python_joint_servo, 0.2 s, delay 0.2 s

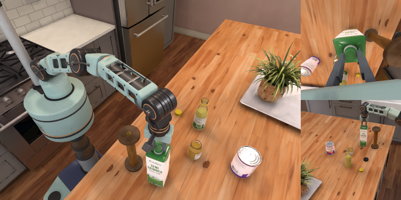R joints 82 61 -25 33 21 88 62, 44 -746 247, 0 -1 -100, -38 92 -1, 28. Torso joints 353. Camera -242 -965 858, 53 47 -71, 65 -76 -2
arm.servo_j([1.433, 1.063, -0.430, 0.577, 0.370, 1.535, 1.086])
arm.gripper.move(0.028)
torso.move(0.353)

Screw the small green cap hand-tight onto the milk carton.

arm.servo_j([1.411, 1.115, -0.550, 0.553, 0.488, 1.541, 2.053])
arm.gripper.move(0.000)
